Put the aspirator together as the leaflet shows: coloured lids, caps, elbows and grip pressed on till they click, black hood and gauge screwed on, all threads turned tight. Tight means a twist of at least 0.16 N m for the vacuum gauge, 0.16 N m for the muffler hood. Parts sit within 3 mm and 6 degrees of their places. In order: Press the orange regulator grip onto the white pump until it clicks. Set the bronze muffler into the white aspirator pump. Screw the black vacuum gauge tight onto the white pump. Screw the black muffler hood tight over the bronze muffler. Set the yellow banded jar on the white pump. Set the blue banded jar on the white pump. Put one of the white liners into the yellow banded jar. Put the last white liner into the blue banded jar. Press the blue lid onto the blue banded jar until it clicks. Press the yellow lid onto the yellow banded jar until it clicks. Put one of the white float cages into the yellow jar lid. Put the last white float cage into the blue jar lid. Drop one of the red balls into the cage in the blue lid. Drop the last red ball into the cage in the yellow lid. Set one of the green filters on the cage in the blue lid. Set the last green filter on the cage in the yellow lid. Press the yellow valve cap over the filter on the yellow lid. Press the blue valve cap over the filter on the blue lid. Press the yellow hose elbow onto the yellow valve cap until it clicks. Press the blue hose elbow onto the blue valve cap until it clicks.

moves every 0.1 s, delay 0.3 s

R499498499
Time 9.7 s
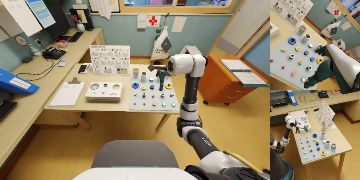C551 R538601350500600500501500600096t515488623i521606624m504606625r487607622l472604602e564614284 E500549

hold
Ri501500500r500489501l500498501
Ri502500500m501500500r500458494l502476507
Rm502500500r502436467l506446496
Rm502500500r503448447l507438468
Ri501500500r502477454l504461454
Rr501496475l502488462
Rr500500493
Rr500500498l501500495
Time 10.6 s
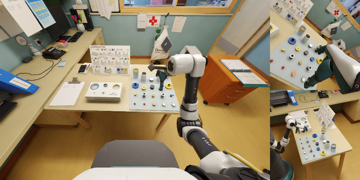C551 R538601350500600500501500600096t515488623i523606624m506606625r489543592l477551599e564614284 E500549

R499500499r500500498l500500498
Re502498494
Rl500500499e503494490
R499497498e503491487
Re503492487
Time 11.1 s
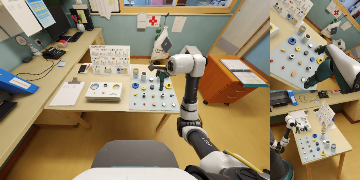C551 R538601350500600500501500600096t515488623i524605624m506606625r490540567l479539561e564614284 E500549

R499498498e503494491
R499500499
R499497500
hold
hold
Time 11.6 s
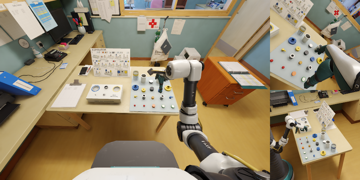C550 R538607351500600500500500600096t515488623i524605624m506606625r490540566l478539560e564617281 E500549

hold
hold
R499494499
R499487499e504489499
R499479499501500501500e503480498
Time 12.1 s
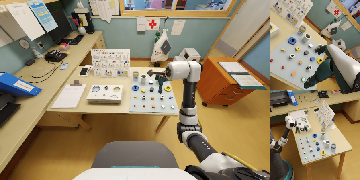C550 R538608352500600500501500600096t515488623i524605624m506606625r490540566l478539560e564618281 E500549

R499471499e503473498
R499471498e502473500
R499474498e501475500
R499477499e501477498
R499479499e501478497
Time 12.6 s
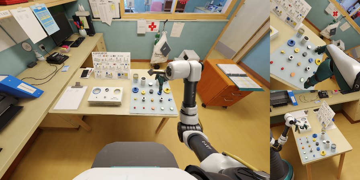C549 R539606353499600501501499600096t515488623i524605624m506606625r490540566l478539560e564617282 E500549

R499480499e501479497
R499486499e501482494
hold
R498498499
hold
